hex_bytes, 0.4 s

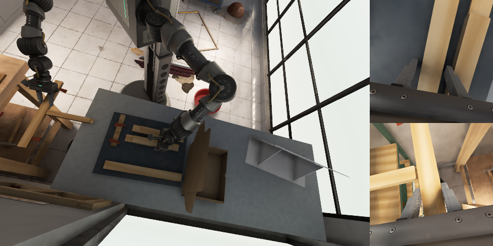R -559 935 456, -9 80 -59, -99 0 14, 40. L 45 925 264, -30 95 5, 15 0 99, 55. Base. Camera 1803, 20 90 39, 98 -21 0

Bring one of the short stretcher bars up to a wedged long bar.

800800800800800800FFF7FF8068078018007F2DCF800800800
